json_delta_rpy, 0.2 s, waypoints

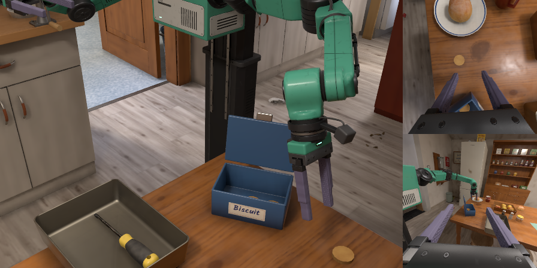R 481 -27 370, -30 95 -10, 95 30 0, 80. L 344 666 113, 7 34 -94, 100 -3 7, 56. Camera 933 982 663, -58 -63 -53, -74 68 0

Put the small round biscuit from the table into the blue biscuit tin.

{"right": {"position": {"x": 0.6, "y": 0.8, "z": -0.2}}, "left": {"position": {"x": -34.8, "y": 26.9, "z": -21.6}, "rotation": {"roll": 0.1, "pitch": 3.3, "yaw": -0.5}}}
